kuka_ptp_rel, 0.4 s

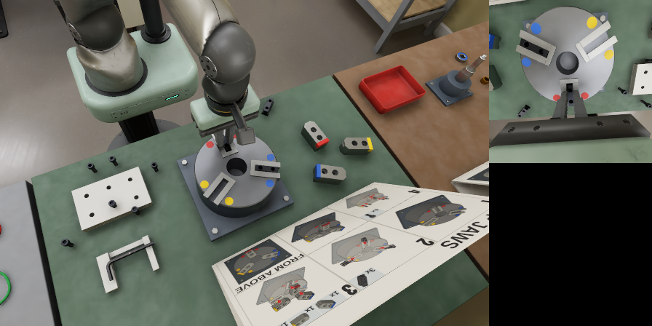R joints -22 8 -1 117 1 55 21, 421 145 103, 0 1 -100, -1 -100 -1, 11. Torso joints 430. Base. Camera 692 3 618, -36 27 -89, 45 89 9

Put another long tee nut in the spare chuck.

PTP_REL {A1 0.09, A2 0.37, A3 -0.03, A4 -0.29, A5 0.16, A6 -0.02, A7 -0.19}
GRIP(25.1)
